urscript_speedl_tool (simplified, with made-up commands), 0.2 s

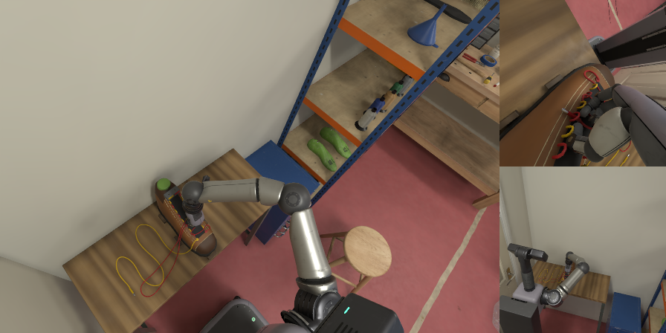R -64 930 344, -47 83 30, 57 55 -60, 5, tips 14 26 90, 15 52 92, 5 37 62, -8 33 55. Base. Camera 1043, 14 84 52, 99 -17 0

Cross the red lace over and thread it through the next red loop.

speedl(in_tool([-0.004, 0.000, -0.033, 0.00, 0.00, 0.00]), a=5)
rq_move(235)
set_thumb([0.000, 0.000, 0.000])
set_index([0.000, 0.000, 0.000])
set_middle([0.000, 0.000, 0.000])
set_ring([0.000, 0.000, 0.000])
set_base([0.000, 0.000, 0.00])
